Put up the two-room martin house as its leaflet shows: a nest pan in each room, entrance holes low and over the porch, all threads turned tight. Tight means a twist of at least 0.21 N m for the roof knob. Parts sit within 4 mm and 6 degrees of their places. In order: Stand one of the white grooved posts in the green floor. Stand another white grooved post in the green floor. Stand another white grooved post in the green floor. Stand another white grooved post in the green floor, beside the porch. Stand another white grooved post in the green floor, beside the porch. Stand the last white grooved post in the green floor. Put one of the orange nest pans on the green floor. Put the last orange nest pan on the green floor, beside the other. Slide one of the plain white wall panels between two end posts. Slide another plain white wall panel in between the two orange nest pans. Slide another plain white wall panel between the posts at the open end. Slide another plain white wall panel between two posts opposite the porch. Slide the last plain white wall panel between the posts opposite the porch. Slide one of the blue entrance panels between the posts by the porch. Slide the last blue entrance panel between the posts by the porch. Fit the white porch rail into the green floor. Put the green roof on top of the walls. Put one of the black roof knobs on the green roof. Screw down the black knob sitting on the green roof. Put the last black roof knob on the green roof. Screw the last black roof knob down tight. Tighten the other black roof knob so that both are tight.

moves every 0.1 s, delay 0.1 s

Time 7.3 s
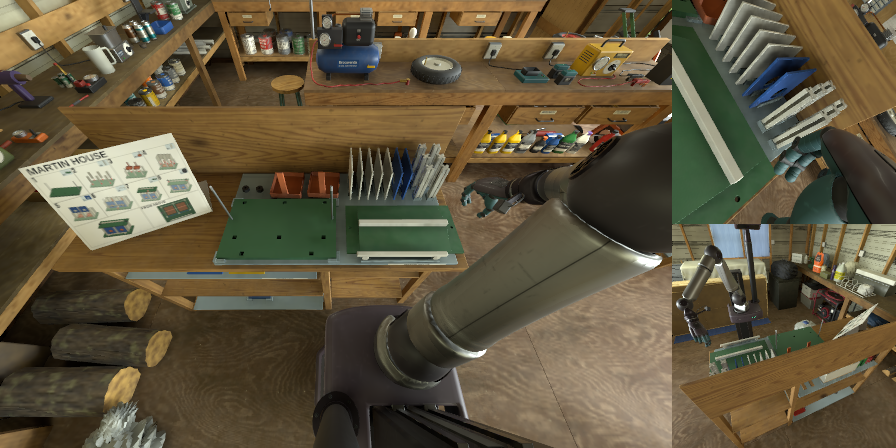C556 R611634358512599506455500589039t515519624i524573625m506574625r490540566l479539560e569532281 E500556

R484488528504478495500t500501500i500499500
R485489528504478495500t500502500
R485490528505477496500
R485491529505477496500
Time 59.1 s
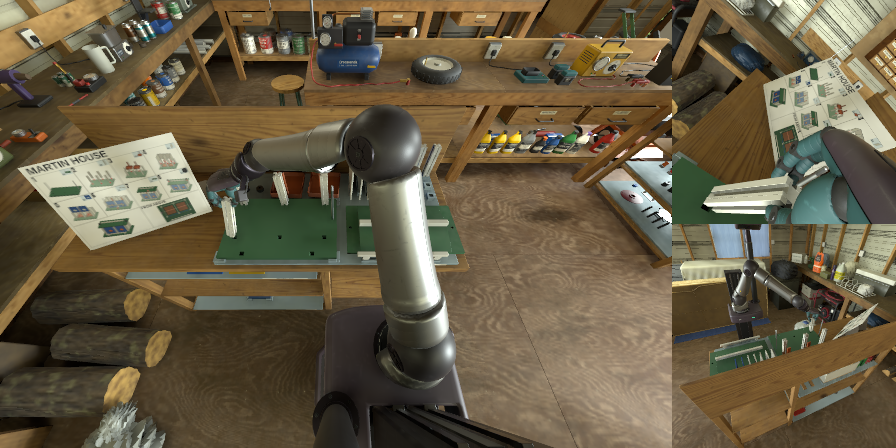C556 R423634361480598506402479502019t515529624i524564625m506563626r490543556l478542551e522547313 E500556

Rl501499502
Rt501520494
Rr500501499l501499502
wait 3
R502502499500498501500
R503505499501496502500
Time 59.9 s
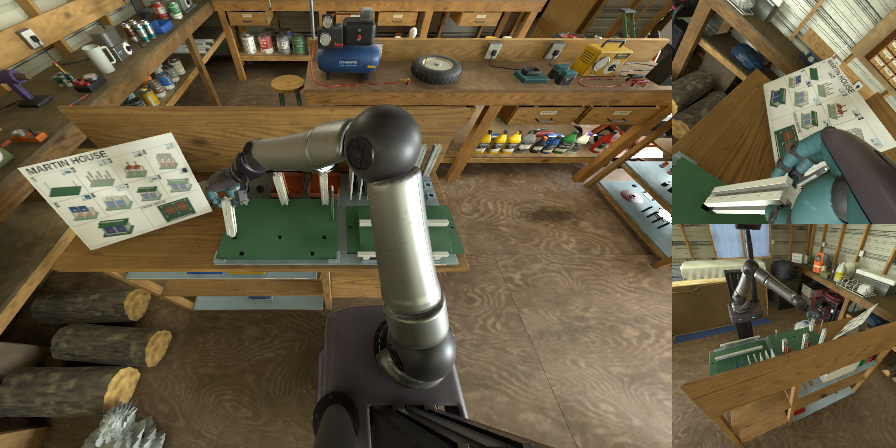C556 R423634361480598506402479502020t515529624i524564625m506563626r490543556l479540555e522547313 E500556

R503507500
R503505500
R504503501
R505501502500500499500
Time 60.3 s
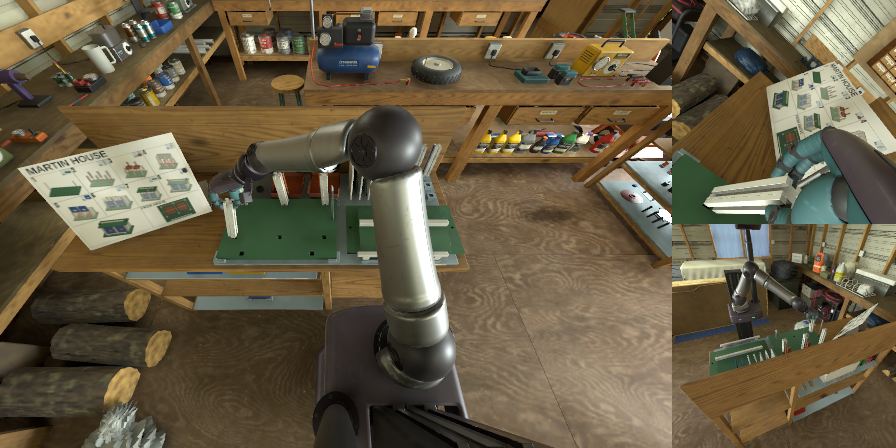C556 R423636361478597506402478498020t515529624i524564625m506563626r490543556l479540555e523548316 E500556

R499500497504500496500
R491499489508500492500
R485498482512500489500
R483498479513500488500
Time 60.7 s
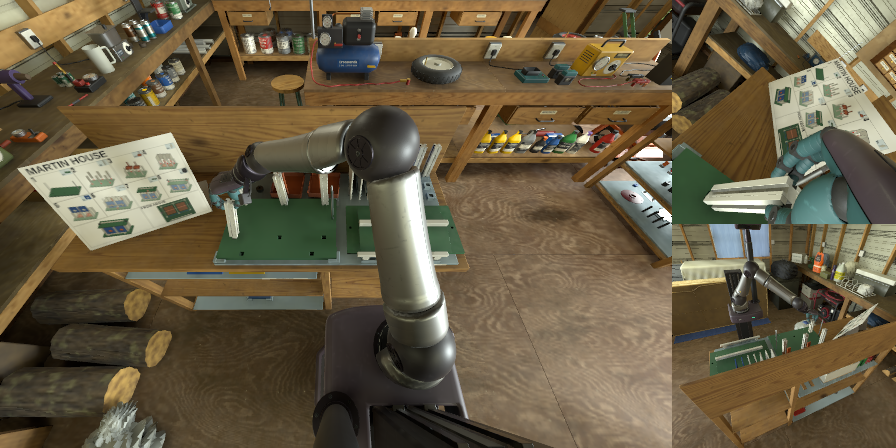C556 R423636360482598509402482498020t515529624i524564625m506563626r490543556l479540555e521547313 E500556

R484499480513500488500
R485501482512500489500
R489503487
R494504492
